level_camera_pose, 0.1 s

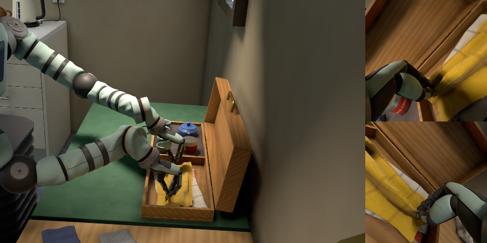R 18 648 989, 14 99 0, 99 -14 1, 0, tips 12 28 104, 18 38 104, 3 36 104. L 28 650 1185, 14 99 0, -99 14 0, 0, tips 12 -29 105, 18 -40 105, 3 -41 106. Base. Camera 1483, 3 40 92, 100 -8 0
R505662497514599500599486501000t500500500i500500500m500500500 L507663546514599500401514500000t500500500i500500500m500500500 B500500500

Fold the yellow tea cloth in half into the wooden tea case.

Rt502517494i497489494m502496497 L507662546514599500401514500000t502480493i498512495m501506497
